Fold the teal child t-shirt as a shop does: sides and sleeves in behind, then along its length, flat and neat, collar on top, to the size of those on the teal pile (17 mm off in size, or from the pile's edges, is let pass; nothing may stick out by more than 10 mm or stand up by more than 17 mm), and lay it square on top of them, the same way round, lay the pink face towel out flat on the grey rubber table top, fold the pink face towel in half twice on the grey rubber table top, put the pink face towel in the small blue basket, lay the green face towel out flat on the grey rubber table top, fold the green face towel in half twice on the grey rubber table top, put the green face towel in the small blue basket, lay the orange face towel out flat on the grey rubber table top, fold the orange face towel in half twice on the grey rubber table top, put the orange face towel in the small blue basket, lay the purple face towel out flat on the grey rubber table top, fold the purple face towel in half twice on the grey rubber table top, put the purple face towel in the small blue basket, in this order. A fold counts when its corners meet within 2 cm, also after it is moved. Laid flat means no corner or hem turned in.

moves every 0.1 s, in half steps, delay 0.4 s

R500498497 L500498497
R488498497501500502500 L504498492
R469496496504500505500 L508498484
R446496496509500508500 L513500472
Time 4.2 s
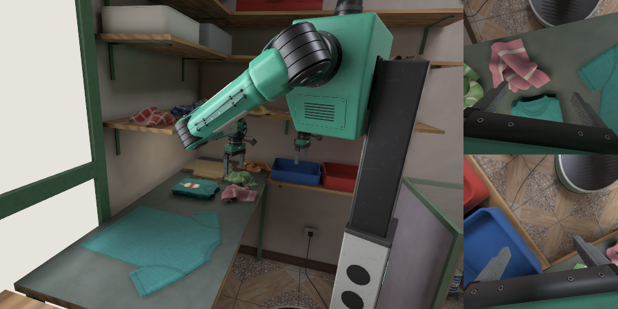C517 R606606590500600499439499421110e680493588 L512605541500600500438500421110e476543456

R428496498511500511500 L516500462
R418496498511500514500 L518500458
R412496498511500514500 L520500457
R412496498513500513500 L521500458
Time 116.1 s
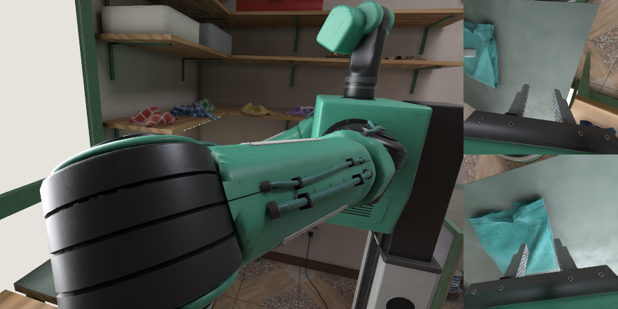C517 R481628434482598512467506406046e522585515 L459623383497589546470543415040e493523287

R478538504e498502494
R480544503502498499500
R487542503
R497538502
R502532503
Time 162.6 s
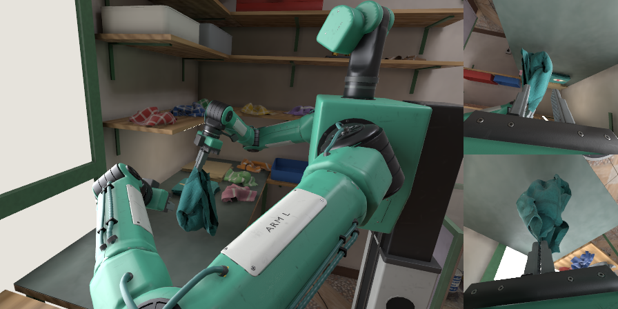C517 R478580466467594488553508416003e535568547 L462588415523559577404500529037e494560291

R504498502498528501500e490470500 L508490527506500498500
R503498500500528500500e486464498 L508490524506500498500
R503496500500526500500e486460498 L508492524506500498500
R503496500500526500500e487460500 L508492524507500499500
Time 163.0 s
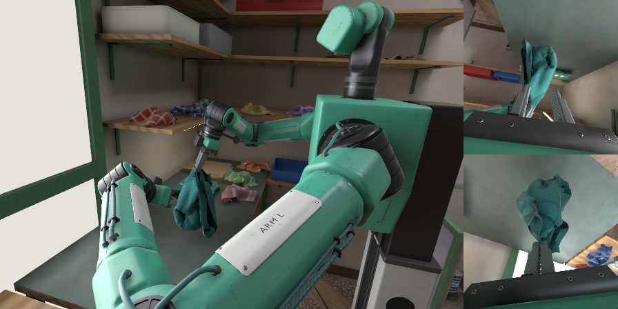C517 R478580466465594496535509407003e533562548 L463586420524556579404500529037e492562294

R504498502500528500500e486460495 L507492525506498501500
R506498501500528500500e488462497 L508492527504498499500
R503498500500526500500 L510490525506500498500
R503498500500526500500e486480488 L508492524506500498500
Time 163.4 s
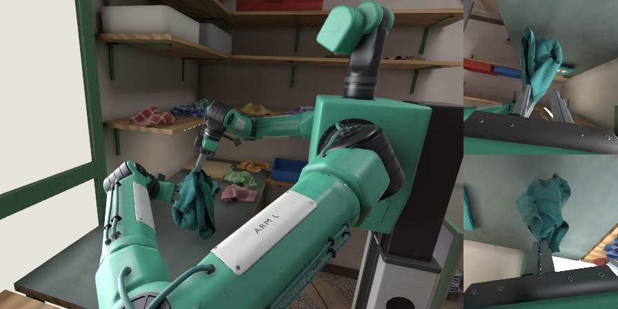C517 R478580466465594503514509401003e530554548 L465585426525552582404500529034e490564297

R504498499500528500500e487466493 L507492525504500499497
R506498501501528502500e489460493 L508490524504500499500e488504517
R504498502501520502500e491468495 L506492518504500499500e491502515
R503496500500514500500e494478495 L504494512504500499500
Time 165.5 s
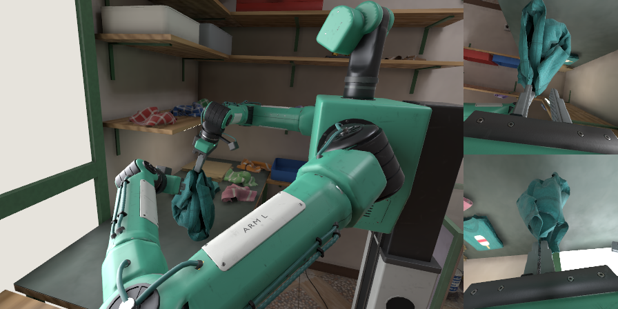C517 R479580466469594518472509404003e524538545 L467582437525544586404500528031e487567303

L525512536512474499500
L521508534510480500500
L515508532507484499500e498528524
L509508531504490499500
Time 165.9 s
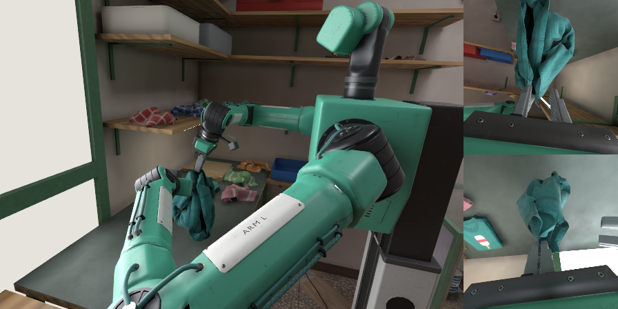C517 R479580466469594518472509404003e524538545 L472585443513539591401499515031e488569303

L508508529
L507508528
L504508528
L501506527
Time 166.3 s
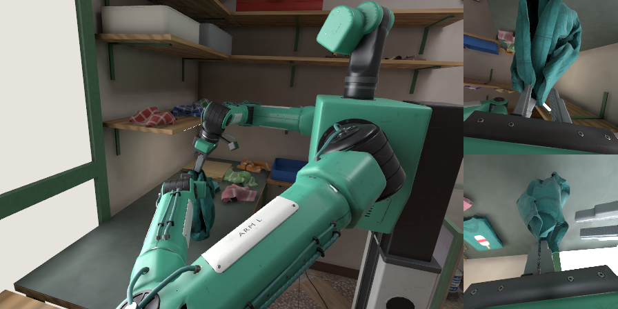C517 R479580466469594518472509404003e524538545 L476587450499532595400500499031e488573306

L496504524500500500497
L494502518
L496500511
L499500506
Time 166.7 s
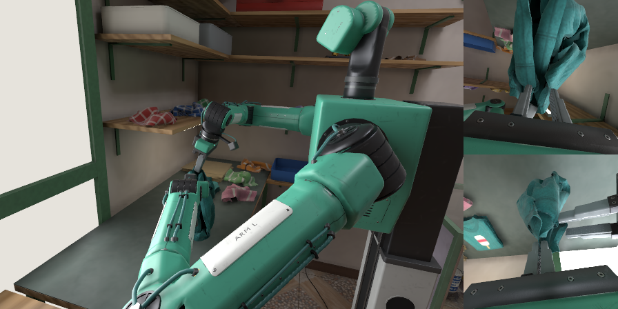C517 R479580466469594518472509404003e524538545 L477589457497531595400500497031e487579312

hold
L503498500
L503498500500500500503
L503498500
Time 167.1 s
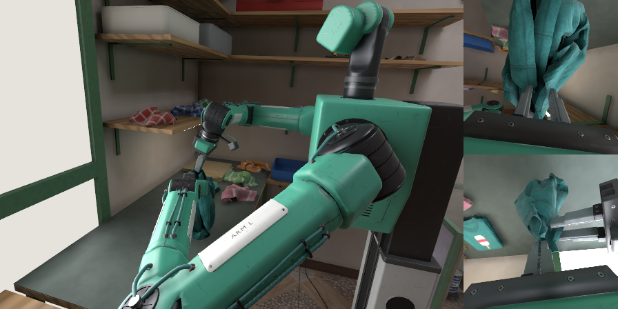C517 R479580466469594518472509404003e524538545 L475590461497531595400500497028e485580316

hold
L503498500500500500497
L503498500500500500490
L503498500500500500490
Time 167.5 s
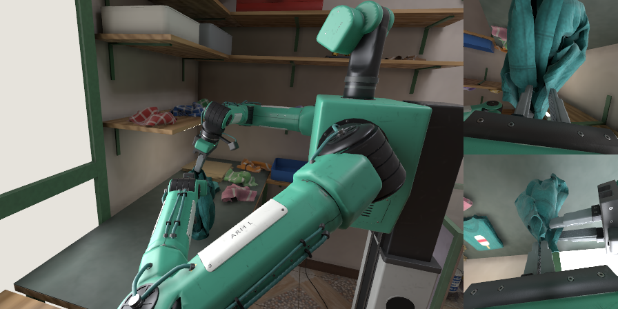C517 R479580466469594518472509404003e524538545 L475590461497531595400500497029e485580317

L503498500500500500490
L503498500500500500491
L503498500500500500494
hold
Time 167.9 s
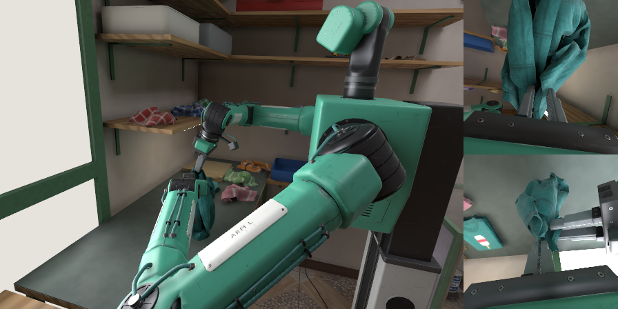C517 R479580466469594518472509404003e524538545 L475590461497531595400500497021e485580317

hold
hold
hold
hold
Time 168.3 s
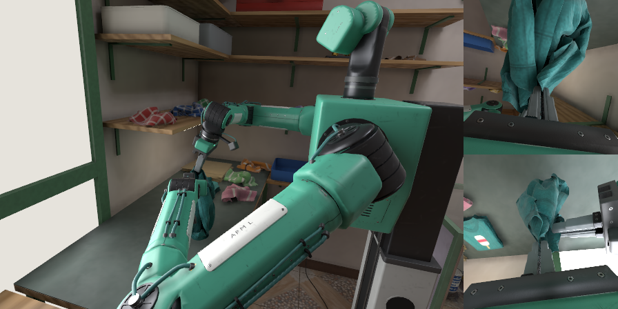C517 R479580466469594518472509404003e524538545 L475590461498531595400500497003e485580317

hold
hold
hold
hold
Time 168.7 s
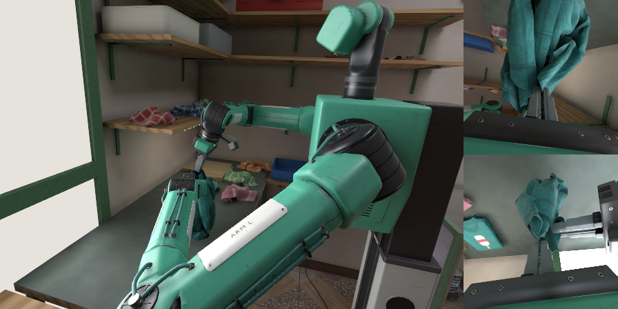C517 R479580466469594518472509404003e524538545 L475590461498531595400500497003e485580317

hold
hold
hold
hold
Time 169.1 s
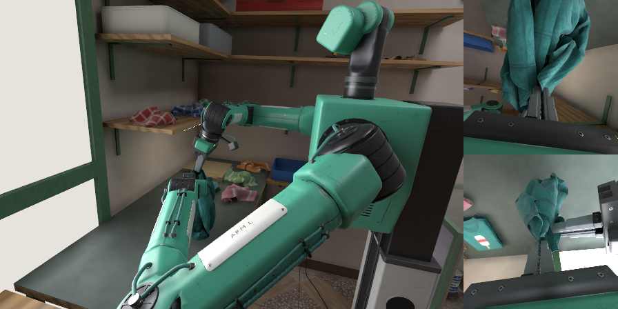C517 R479580466469594518472509404003e524538545 L475590461498531595400500497003e485580317

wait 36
R503498500498500501538
hold
hold
hold
hold
hold
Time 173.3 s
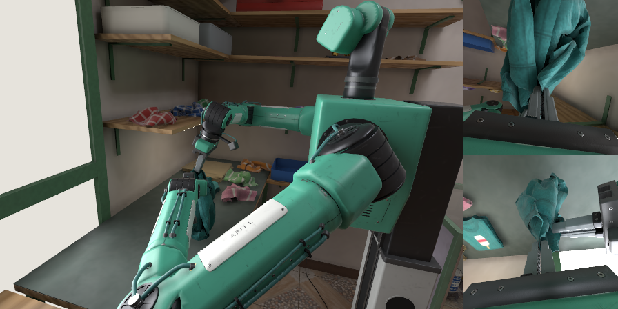C517 R479580466469594517472509404013e525538545 L475590461498531595400500497003e485580317

hold
R509488505496496501500 L502498496494502502500
R517476512490490503500 L501496489488504501500
R523466520482482504500 L502492486483506501500
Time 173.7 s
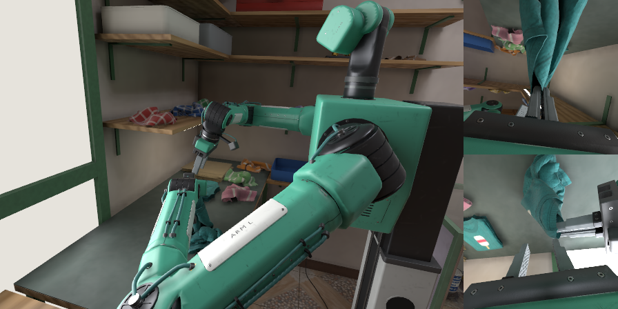C517 R479580466469594517472508404041e525538545 L475590461498531595400500497003e485580317

R528464526480478503500 L501490484478506502500
R528474529482476506500 L501490484478506502500
R523488530486474511500 L499492483480506500500
R522494531491474515500 L498492484481506502500
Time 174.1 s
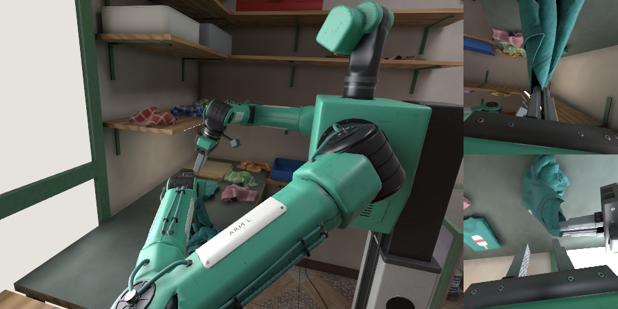C517 R480578467468594513475505403041e528538548 L475590460499535594400500499003e484578316

R522496531494472515500 L498490484482506504500
R522498531497472515500 L501490484484506502500
R521500530497472515500 L501492484484506502500
R519498531495472516500e589504537 L498492484482506504500
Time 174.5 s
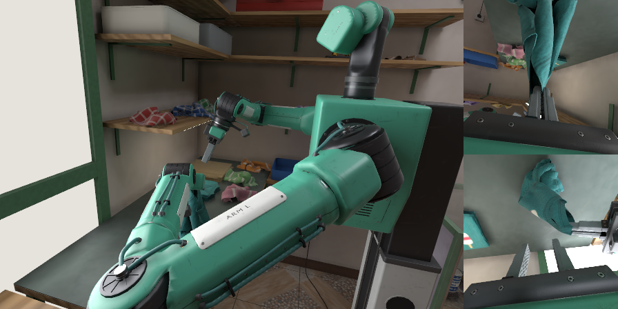C517 R485573474462592494494491401041e543539561 L474589456503549587400499503003e480569316

R522500531495474516500 L498490484482506504500
R522500531495474516500 L501490484483506501500
R521502530494472515500 L501490484483506501500
R519504531494472515500 L499490486484506502500
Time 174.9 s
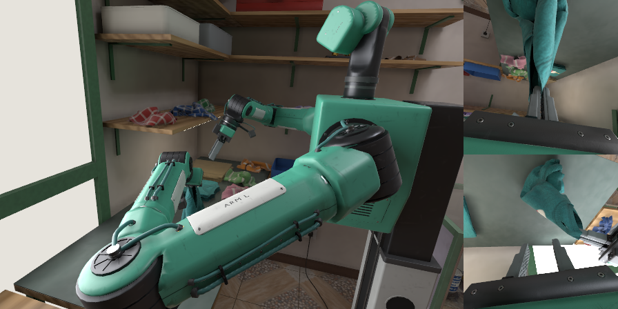C517 R489573480455588483513488402041e560542570 L474587453505559581400498507003e477563317

R521506530494472515500 L499490486484506502500
R521506530495472516500 L499490486482506504500
R521508530495472516500 L501490484482506504500
R521510530497470515500 L501490484484506502500
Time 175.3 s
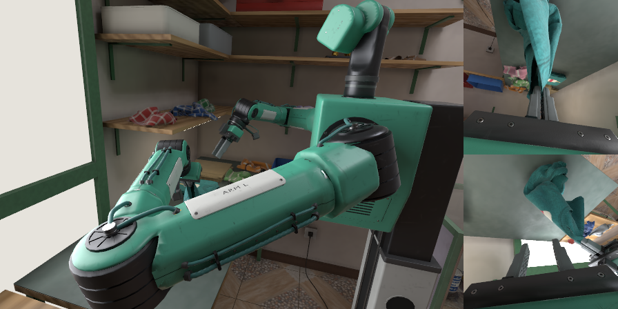C517 R494573488450580468538487408041e581542576 L473585450508570571401498513003e475557318

R519512531497470515500 L499490486484506502500
R517514532495472516500 L499492486484506502500
R519518531495472516500 L500490487484506502500
R519522531495472516500 L500490487482506504500
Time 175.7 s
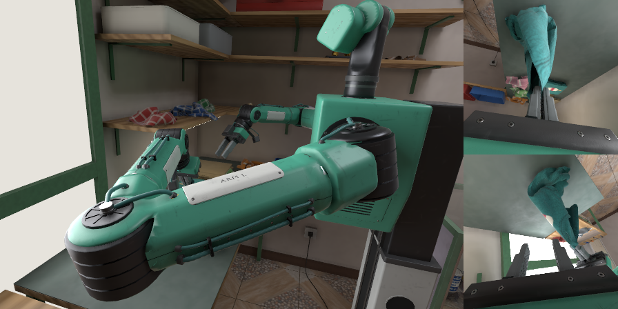C517 R498575495449572453557488419041e599541578 L473584447509579561402498517003e472552321

R516522531495472516500 L500490487482506504500
R513518523497478512500 L500492490486504501500e491478517
R509512515499484508500 L502494493493502501500e494482512
R505504506499492506500 L501496494496502501500
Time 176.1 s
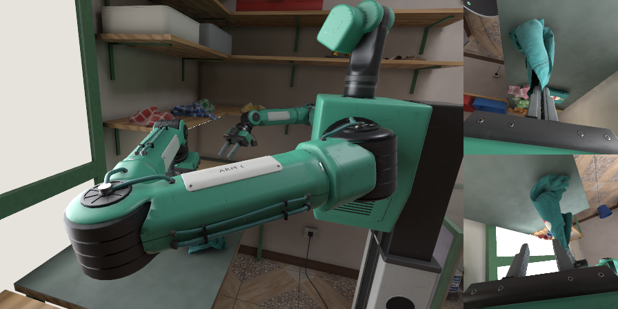C517 R502578502452564440574494433041e611539577 L472582444510586551402499522003e470547324

hold
L502498496500500500500
hold
hold
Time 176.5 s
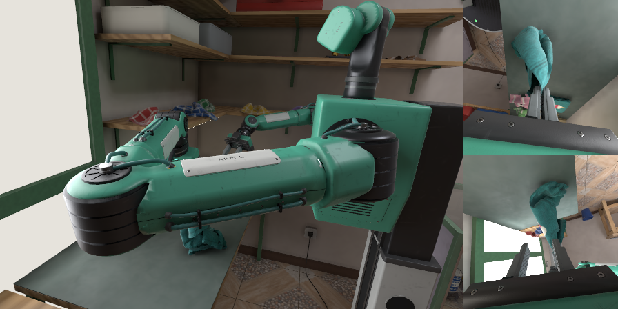C517 R504583508457558431585499447041e616539577 L472581443510591541403500525003e469542328

hold
R502498496
L501498494
hold
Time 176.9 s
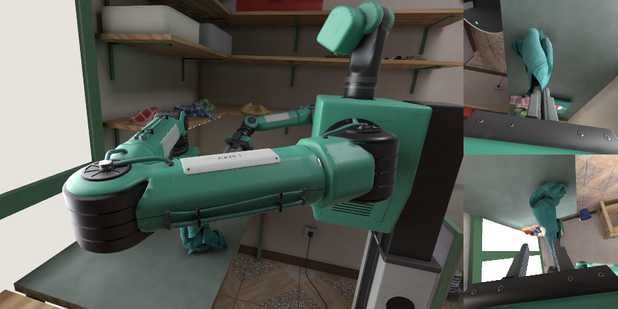C517 R504583508457557430585500447041e616538577 L472580442510591540403500526003e468542328

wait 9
R500494497 L502496499
R500488497e494490502 L502488499e500492500
R502478496e496478501 L500476497e500480500
R502466496e496468501 L502466496e500470500
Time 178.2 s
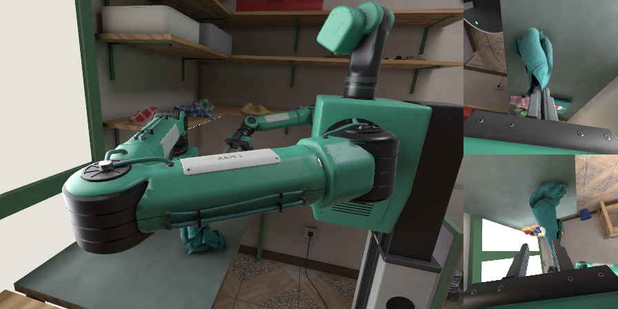C517 R504583508457557430585500447041e616538577 L472580442510591540403500526003e469542327

R503458498e496464501 L502460496e500462500
R502450499e496460501 L503452498e498456501
R502450499e496462501 L502450499e498458501
R502456496e496466501 L500454497e498464501
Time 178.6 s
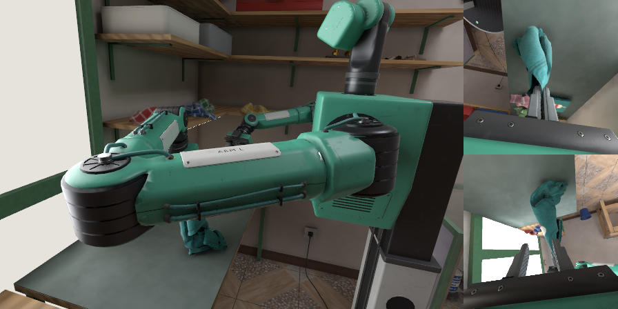C517 R504579508457557430585500447041e616536577 L472577442510591540403500526003e469539328

R502466496e496472501 L500464497e500470500
R500470497e496474501 L502470496e500472500
R500468497e496472501 L503470498e500472500
R502464496e496468501 L503466498e500468500
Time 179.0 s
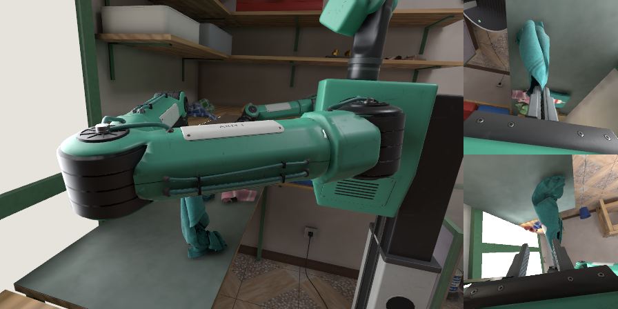C517 R504569508457557430585500447041e616527577 L472567442510591540403500526003e468530328

R503462498e496466501 L502462499e500466500
R503462498e496466501 L500462497e500464500
R500464497e496466501 L502462496e500464500
R500458497e493462501 L502458496e500462500
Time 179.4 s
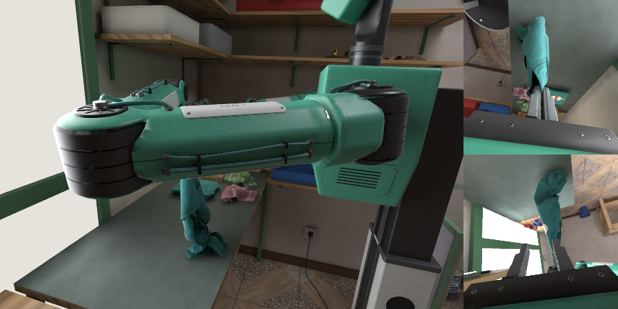C517 R504563508457557430585500447041e616520577 L472561442510591540403500526003e468523328

R502454496e496460501 L500456497e500460500
R503454498e496460501 L500454497e500458500
R503456498e496460501 L503456498e500458500
R502458499e494460502 L503456498e500458500
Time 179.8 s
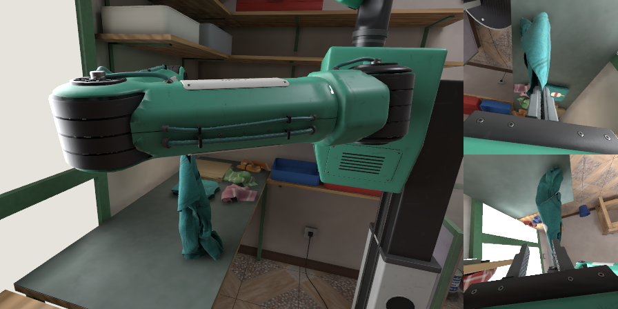C517 R504554508457557430585500447041e616512577 L472552442510591540403500526003e468515328

R500458497e493462501 L503458498e500462500
R502456496e494460502 L500456497e500460500
R502456496e496460501 L500456497e500460500
R502454496e496460501 L502456496e500458500
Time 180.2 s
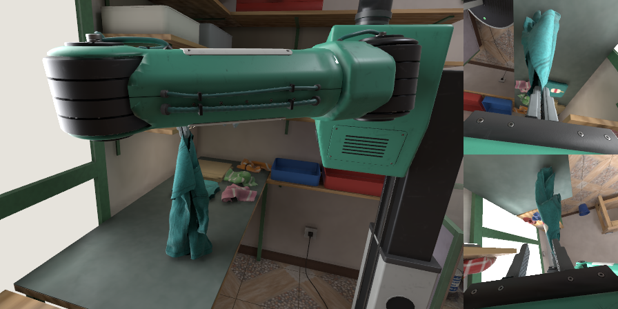C517 R504545508457557430585500447041e616503577 L472542442510591540403500526003e468506328

R503454498e496460501 L503454498e500458500
R503456498e496460501 L503456498e500458500
R500462497e493460501 L502462496e500460500
R500472497e491464502 L502470496e500466500
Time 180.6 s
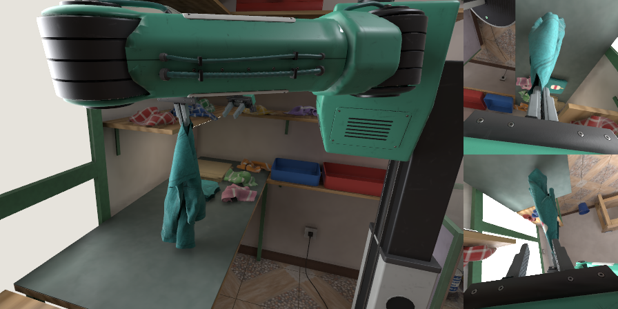C517 R504537508457557430585500447041e616493577 L472534442510591540403500526003e468497328

R502480496e493478501 L500480497e500480500
hold
hold
hold
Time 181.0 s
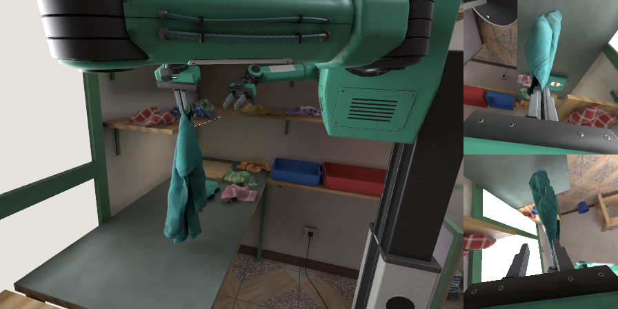C517 R504527508457557430585500447041e616484577 L472524442510591540403500526003e468487328

hold
hold
hold
hold
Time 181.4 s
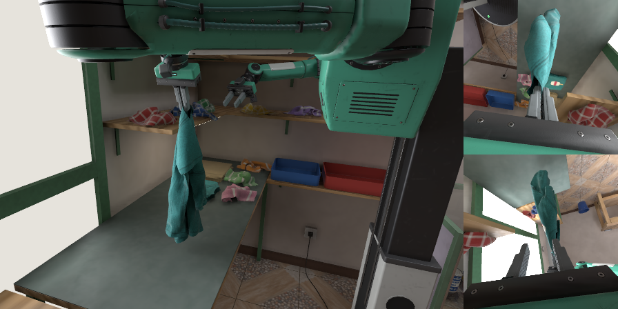C517 R504526508457557430585500447041e616481577 L472523442510591540403500526003e469485328

hold
hold
R498502494500498500500 L502498496500494500500
R495508491 L503498498500488497500
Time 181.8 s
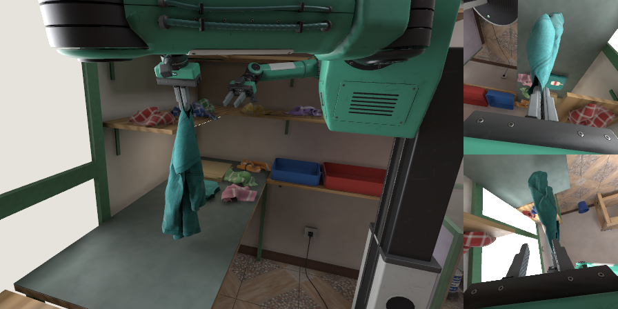C517 R504525508457557430585500447041e616481577 L472523442510591540403500526003e469485328

R493512485498496501500 L503496498499482496500
R491516482497496502500 L500496497499476496500
R489518483497496502500 L500498497498474497500
R489518483497496502500 L503498498498476497500
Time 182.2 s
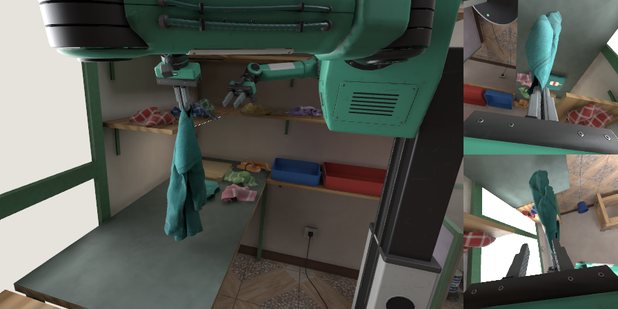C517 R504526507457557430586500448041e615481577 L472523442509591541403500523003e469485327

R491518482497494502500 L503496498499476496500
R491518482498494501500 L500496497499474496500
R488516481497496500500 L500498497498474497500
R488516481496496501500 L503498498498476497500
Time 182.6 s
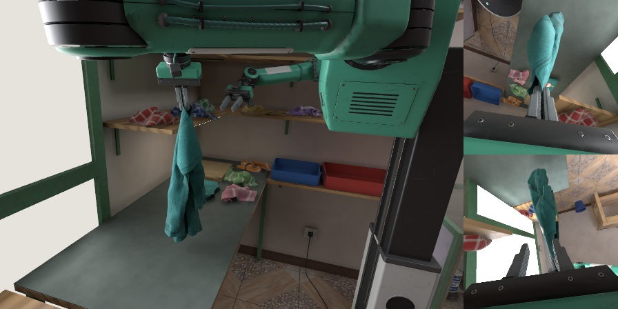C517 R501530504459555427587500451041e611484577 L472523442505591541400503505003e469484327

R491518482497494502500 L503498498499476496500e498490504
R492518483497496502500 L502498496499474496500
R491518482497496502500 L502496496498474497500
R489518483498496501500 L503496498498476497500
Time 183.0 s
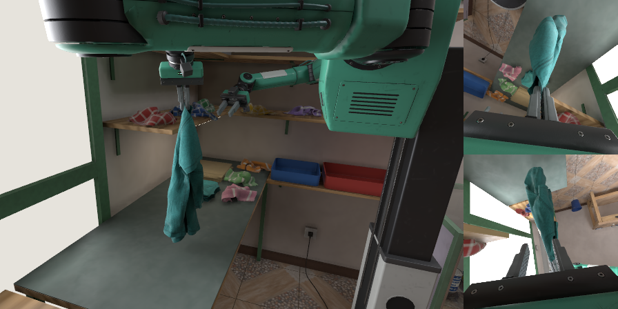C517 R499534501461553424589499454041e606488577 L472523442500592540401506486003e468483328

R489518483498494501500 L502498499499476496500
R489518483497494502500 L503498498499476496500
R489516483497496502500 L502498496498476497500
R491516482498496501500 L502498496498474497500
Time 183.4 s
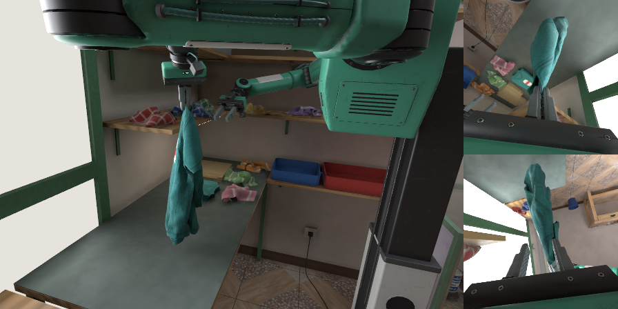C517 R496539498463550421591500457041e601492577 L472523442495592538406509467003e468482329

R491518482497496500500 L502498496499474496500
R489518483497496502500 L502498496499476496500
R489518483497494502500 L502498496498476497500
R489518483497494502500 L503498498498474497500
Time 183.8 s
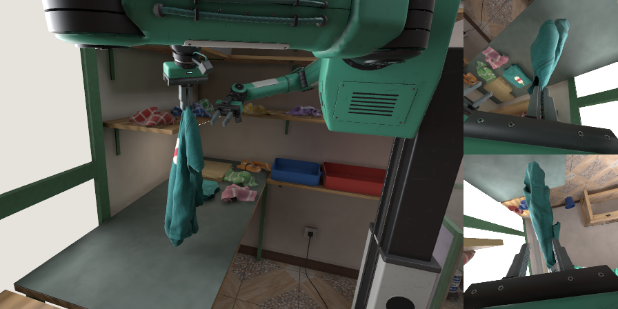C517 R493543495466548419592500461041e597496576 L471523442491593535414511450003e467481331

R491518482497496502500 L503498498499474496500
R491518482498496501500 L502498496499476496500
R491518482497496500500e471516492 L502498496498476497500e500492513
R491518482497496500500 L502498496498474497500
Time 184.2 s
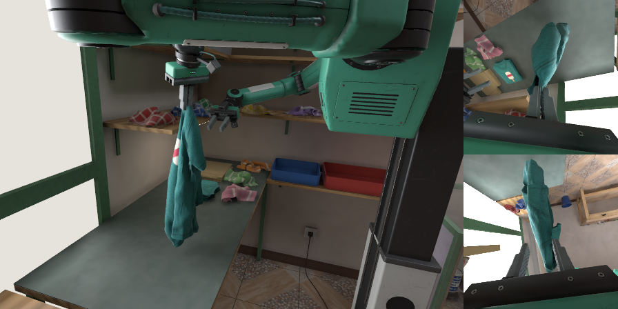C517 R491547492468546417593500464041e592501575 L472523442488594532424512436003e467480333

R489518483497494502500 L503496498499474496500
R491518485497494502500 L503496498499476496500
R493512488 L502498496498482497500
R495508491498498501500 L502498496499488498500
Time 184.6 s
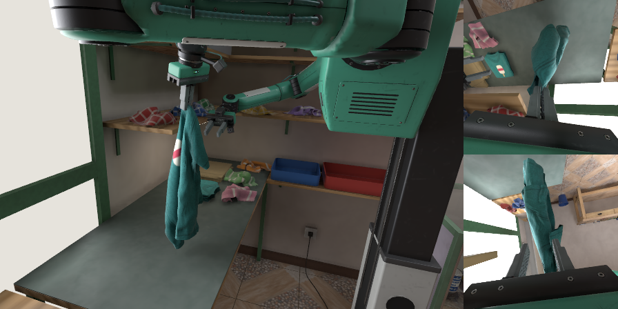C517 R489552488471543415595500468041e587505573 L472523442484595528438513422003e466480335

L505498496
L505498496500498500500
hold
R502498496
